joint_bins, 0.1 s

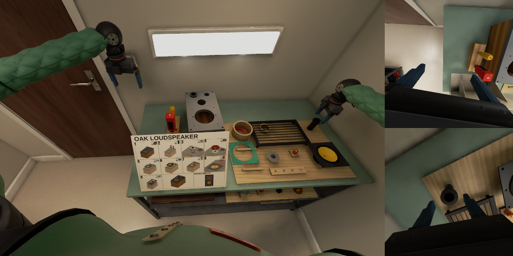R joints 57 57 -64 67 75 -81 -83, 851 -662 120, 0 0 -100, -100 2 0, 68. L joints 71 65 -68 112 84 -97 46, 705 390 356, 0 0 -100, 0 -100 0, 110. Torso joints 830. Base. Camera 140 9 783, 62 8 -78, 13 -99 0

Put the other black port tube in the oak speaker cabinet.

127 127 128 127 128 129 128 157 128 128 128 128 128 128 128 255 128 128 128 128
